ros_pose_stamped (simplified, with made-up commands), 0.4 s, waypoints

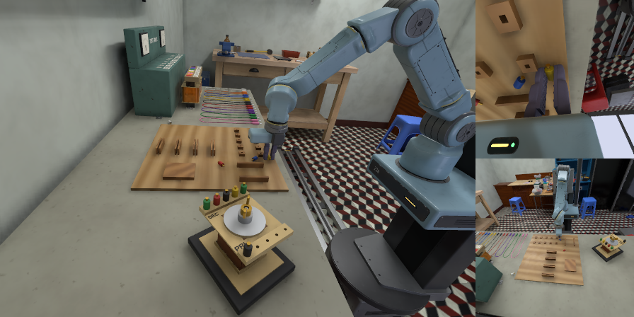R 626 19 21, 0 0 -100, -100 -8 0, 11. Base. Camera 808 643 377, -11 -85 -51, -99 7 9
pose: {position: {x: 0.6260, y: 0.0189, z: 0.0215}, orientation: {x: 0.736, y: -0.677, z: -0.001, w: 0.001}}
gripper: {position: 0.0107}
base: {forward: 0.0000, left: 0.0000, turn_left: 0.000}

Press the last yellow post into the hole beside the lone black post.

pose: {position: {x: 0.6262, y: 0.0193, z: 0.0270}, orientation: {x: 0.736, y: -0.677, z: -0.001, w: 0.001}}
gripper: {position: 0.0000}
base: {forward: 0.0000, left: -0.0002, turn_left: 0.000}
